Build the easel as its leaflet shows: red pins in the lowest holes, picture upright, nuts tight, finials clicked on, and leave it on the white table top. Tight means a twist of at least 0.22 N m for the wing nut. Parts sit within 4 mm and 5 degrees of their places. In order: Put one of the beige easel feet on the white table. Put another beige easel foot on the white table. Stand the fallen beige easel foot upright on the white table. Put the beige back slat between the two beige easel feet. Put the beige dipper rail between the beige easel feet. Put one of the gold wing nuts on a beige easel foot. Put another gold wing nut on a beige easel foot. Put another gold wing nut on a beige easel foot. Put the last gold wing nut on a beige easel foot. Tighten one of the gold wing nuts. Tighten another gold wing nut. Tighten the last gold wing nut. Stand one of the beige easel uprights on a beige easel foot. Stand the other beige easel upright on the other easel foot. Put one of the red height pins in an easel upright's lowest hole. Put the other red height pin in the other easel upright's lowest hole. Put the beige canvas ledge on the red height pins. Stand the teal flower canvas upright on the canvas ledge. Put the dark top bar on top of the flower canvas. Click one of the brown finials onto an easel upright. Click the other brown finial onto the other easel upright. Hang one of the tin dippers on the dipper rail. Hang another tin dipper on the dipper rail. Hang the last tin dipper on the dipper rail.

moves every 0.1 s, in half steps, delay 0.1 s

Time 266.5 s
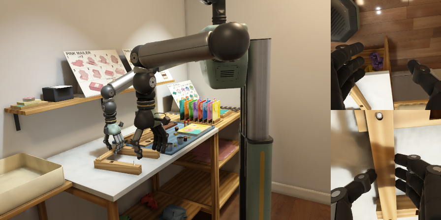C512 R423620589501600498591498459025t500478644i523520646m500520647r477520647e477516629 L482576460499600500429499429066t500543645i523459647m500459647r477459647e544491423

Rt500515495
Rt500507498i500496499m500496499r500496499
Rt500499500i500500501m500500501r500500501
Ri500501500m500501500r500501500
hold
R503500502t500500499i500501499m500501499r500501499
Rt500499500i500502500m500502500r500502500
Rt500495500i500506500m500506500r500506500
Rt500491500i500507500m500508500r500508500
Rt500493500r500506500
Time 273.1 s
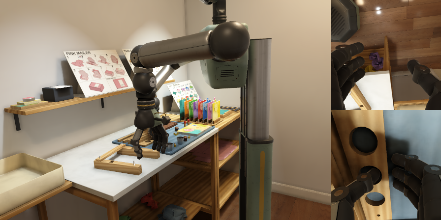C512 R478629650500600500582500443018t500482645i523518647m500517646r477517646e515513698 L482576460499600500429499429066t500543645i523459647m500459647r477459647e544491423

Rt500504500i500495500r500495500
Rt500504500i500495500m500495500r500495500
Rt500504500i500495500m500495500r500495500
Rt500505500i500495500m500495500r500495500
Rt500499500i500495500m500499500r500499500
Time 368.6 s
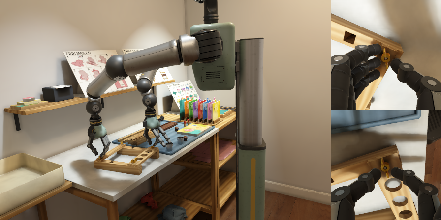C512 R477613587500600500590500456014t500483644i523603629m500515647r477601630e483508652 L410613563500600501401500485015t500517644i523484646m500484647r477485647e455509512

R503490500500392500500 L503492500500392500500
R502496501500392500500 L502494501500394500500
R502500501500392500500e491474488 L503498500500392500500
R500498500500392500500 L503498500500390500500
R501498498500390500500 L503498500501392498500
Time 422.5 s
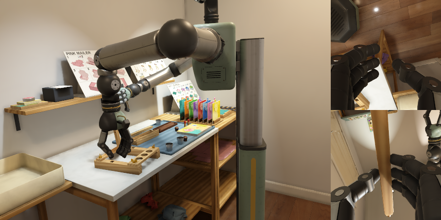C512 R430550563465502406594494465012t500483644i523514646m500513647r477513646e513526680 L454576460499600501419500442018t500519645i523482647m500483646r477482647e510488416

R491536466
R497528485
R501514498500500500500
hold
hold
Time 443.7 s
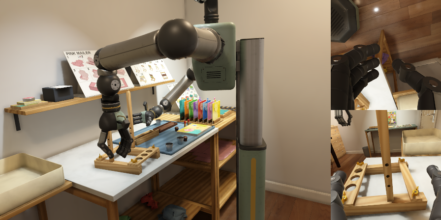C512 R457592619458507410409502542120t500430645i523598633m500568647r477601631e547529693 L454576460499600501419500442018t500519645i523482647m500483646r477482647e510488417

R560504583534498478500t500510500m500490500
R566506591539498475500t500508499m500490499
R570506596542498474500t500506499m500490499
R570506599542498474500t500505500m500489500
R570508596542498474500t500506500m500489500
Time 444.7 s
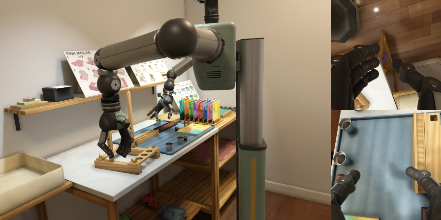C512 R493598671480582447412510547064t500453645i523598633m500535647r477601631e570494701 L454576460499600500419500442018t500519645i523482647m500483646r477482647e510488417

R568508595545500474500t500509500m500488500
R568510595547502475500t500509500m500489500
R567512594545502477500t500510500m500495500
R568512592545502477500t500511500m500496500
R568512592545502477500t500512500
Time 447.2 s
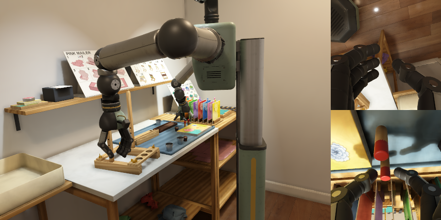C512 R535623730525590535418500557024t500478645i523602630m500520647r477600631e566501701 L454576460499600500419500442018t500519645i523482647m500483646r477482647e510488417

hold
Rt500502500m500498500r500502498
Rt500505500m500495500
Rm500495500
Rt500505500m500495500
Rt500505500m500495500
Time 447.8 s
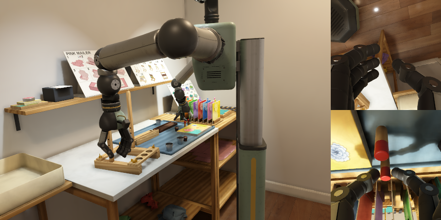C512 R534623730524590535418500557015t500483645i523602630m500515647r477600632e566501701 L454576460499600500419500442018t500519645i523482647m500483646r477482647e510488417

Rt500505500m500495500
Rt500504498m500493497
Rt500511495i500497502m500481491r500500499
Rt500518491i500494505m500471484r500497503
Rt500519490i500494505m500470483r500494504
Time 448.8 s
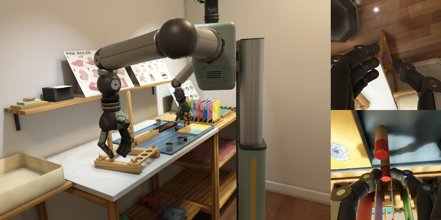C512 R535620730524590535418500557009t500486644i523590639m500512646r477587640e567500701 L454576460499600500419500442018t500519645i523482647m500483646r477482647e510488417

R501430498i500496502r500493504
R494422491496500502500i500496502r500493503
R473442459484500508500i500496502
R451468430473498512500i500495502r500497501
R436486413465496513500
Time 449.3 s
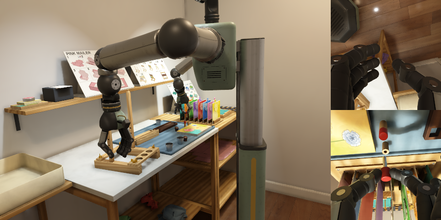C512 R529605722519595525417502556009t500486644i523583643m500512646r477578645e573491701 L454576460499600500419500442018t500519645i523482647m500483646r477482647e510488417

R432492408462496516500i500495502
R430496404461498518500
R433498403461498518500
R430498404461496518500
R432496405463496519500
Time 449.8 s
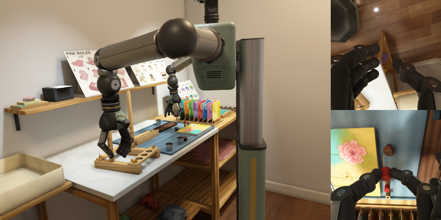C512 R509604695504599490414508551009t500486644i523579644m500512646r477578645e570494701 L454576460499600500419500442018t500519645i523482647m500483646r477482647e510488417

R430498407463498519500
R432498405463498519500
R432498405463496522500
R432498405463498522500
R432500405463498522500e470528500
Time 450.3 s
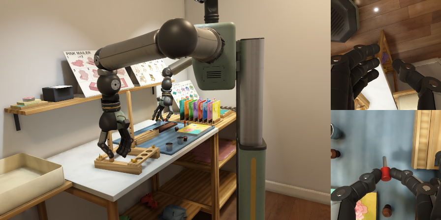C512 R489603668487589457411509545009t500486644i523579644m500512646r477578645e564500701 L454576460499600500419500442018t500519645i523482647m500483646r477482647e510488417

R432500405463498522500e467528497
R432498405465498523500e462534496
R433500403465498523500
R433500406465500523500
R433502403465500523500
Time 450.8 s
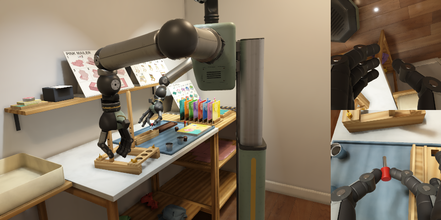C512 R470603641472565430409505541009t500486644i523579644m500512646r477578645e554510700 L454576460499600501419500442018t500519645i523482647m500483646r477482647e510489417

R436506409469500521500
R444512415473500519500
R456520429480502513500
R470524447490502507500
R482522464
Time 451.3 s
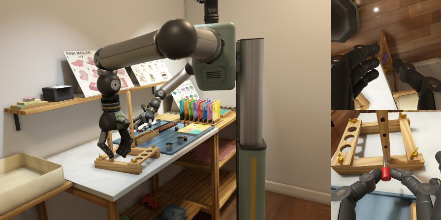C512 R456606620464544417408501540009t500486644i523579644m500512646r477578645e543526693 L454576460499600501419500442018t500519645i523482647m500483646r477482647e510489416

R491516478499500502500
R497508490
R502502497
hold
hold
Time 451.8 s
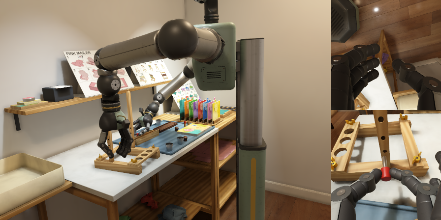C512 R454609616464543417408501540009t500486644i523579644m500512646r477578645e541529692 L454576460499600501419500442018t500519645i523482647m500483646r477482647e510489417

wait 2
R499500494499504502500
R498500489496508502500
R497498488496508502500
R497496490
R499498494
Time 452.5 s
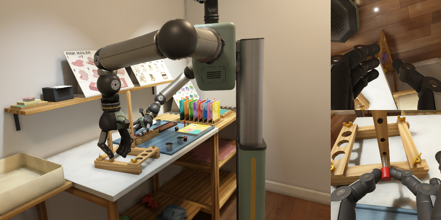C512 R453609614460541418410501544009t500486644i523579644m500512646r477578645e542530691 L454576460499600501419500442018t500519645i523482647m500483646r477482647e510489416

R501500498500502500500
hold
hold
hold
R501498496
R500498493
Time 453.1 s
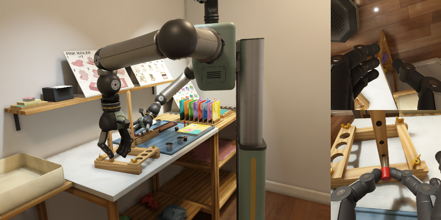C512 R453609614459541419411501545009t500486644i523579644m500512646r477578645e543531691 L454576460499600501419500442018t500519645i523482647m500483646r477482647e510489417

R499498492e490498497
R497498490
R497498490
R497500490
R497500490
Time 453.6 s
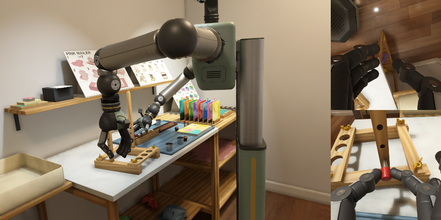C512 R452609611459541418411501545009t500486644i523579644m500512646r477578645e541531690 L454576460499600501419500442018t500519645i523482647m500483646r477482647e510488417

R497498490
R497498490
R497498490
R497498490
R497498490
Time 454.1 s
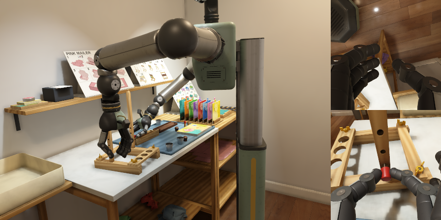C512 R451609609459541418411501545009t500486644i523579644m500512646r477578645e540532689 L454576460499600501419500442018t500519645i523482647m500483646r477482647e510488417

R497498490
R498498493
hold
hold
R503500500t500513495m500477489
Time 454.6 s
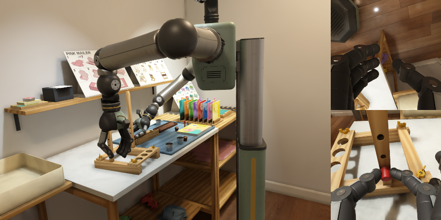C512 R450609607459541418411501545009t500486644i523579644m500512646r477578645e539533689 L454576460499600501419500442018t500519645i523482647m500483646r477482647e510488417

Rt500504499m500493498
Rt500499500m500501500
hold
Rt500499499
Rm500500499
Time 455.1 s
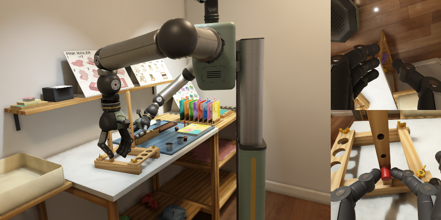C512 R450609607459541418411501545013t500484644i523579644m500515647r477578645e539533689 L454576460499600501419500442018t500519645i523482647m500483646r477482647e510488417

Rt500497500m500502500
Rt500492501i500509496m500508500r500509495
Rt500491501i500514492m500508500r500517491
Rt500495501i500514492m500505500
Ri500513491r500512492
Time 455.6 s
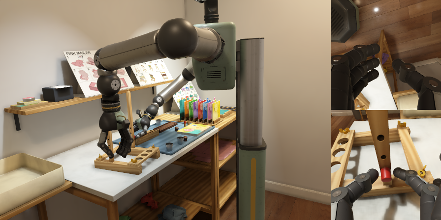C512 R450609607459541418411501545027t500477645i523589640m500521646r477590639e539533689 L454576460499600501419500442018t500519645i523482647m500483646r477482647e510488417

Ri500511492r500509493
R504498505r500507494
R513498525i500504496
R521494549502498501500
R517482573512492507500i500502498r500504497
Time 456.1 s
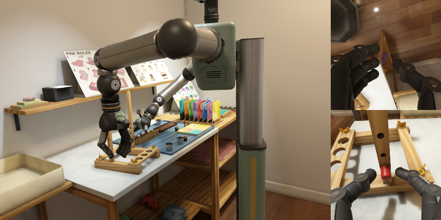C512 R452609610459541419411501545028t500476645i523601631m500522647r477600632e541531691 L454576460499600501419500442018t500519645i523482647m500483646r477482647e510488417

R508466592526484515500r500504496
R495448599541476522500r500503497
R488438601551470526500r500501499
R492436597553464526500
R502442590553460523500
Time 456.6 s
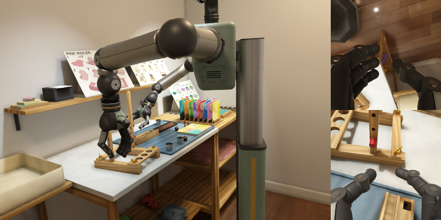C512 R451598636465560428406472522028t500476645i523601631m500522647r477603629e544513698 L454576460499600500419500442018t500519645i523482647m500483646r477482647e510488417

R517448581551456522500
R527454573550454520500
R533456568548452516500
R539458565549450512500
R545462560546448510500
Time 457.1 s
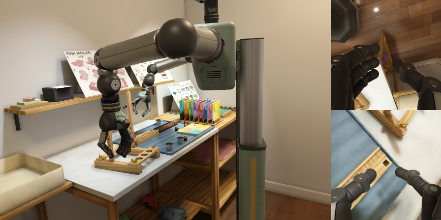C512 R457585658477584451416457466028t500476645i523601631m500522647r477603629e546502700 L454576460499600500419500442018t500519645i523482647m500483646r477482647e510488417

R552466554545444507500e505470504
R561472549543444503500
R570474541541444499500
R581480532538442496500
R582488525534446495500
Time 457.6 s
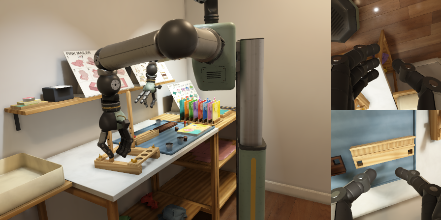C512 R473577672491597480450478416028t500476645i523601631m500522647r477603629e552495701 L454576460499600501419500442018t500519645i523482647m500483646r477482647e510489417

R566492515525460494500
R547496508516474495500e509484502 Le498498503
R538498506514480495500e507476500 Le498498503
R531496506512482497500e506478499 Le499498502
R525496504508486496500e506484499
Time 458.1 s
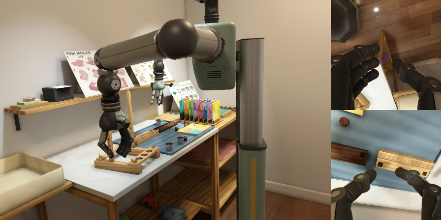C512 R488576676498600498479497402028t500476645i523601631m500522647r477603629e557491702 L454576460499600501419500442018t500519645i523482647m500483646r477482647e510488417

R516498502504492498500e501492498
Re498496499
hold
hold
hold
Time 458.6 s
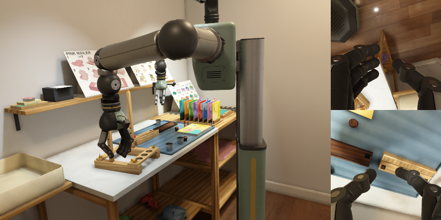C512 R491576677499600501484500401028t500476645i523601631m500522647r477603629e557490702 L454576460499600501419500442018t500519645i523482647m500483646r477482647e510489417

B498494495
B494484486
B489473475
B485463467
B481453459
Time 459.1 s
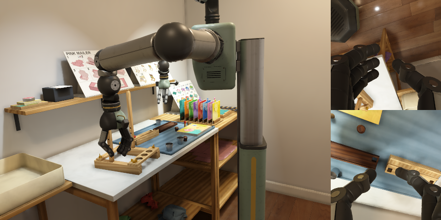C512 R501575687500600501478501402028t500476645i523601631m500522647r477603629e574490712 L453577473500600501416500446018t500519645i523482647m500483646r477482647e507489430

B478447453
B476443448
B476442447
B475441446
B476443448
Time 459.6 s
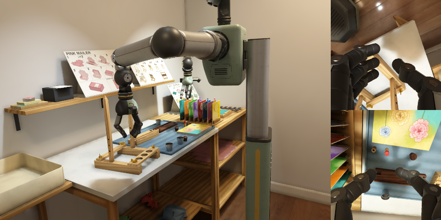C512 R542576722500600500462500407028t500476645i523601631m500522647r477603629e612490731 L458576518499600501408500461018t500519645i523482647m500483646r477482647e504489463

B478449452
B481454458
B484462465
B488471473
B493482483
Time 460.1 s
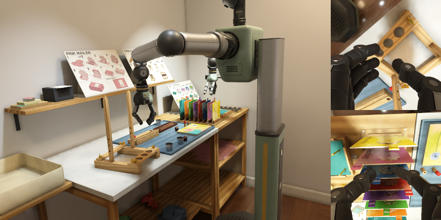C512 R588576748499600500447500415028t500476645i523601631m500522647r477603629e659490745 L471576562499600500403499478018t500519645i523482647m500483646r477482647e506489499

hold
hold
hold
hold
hold
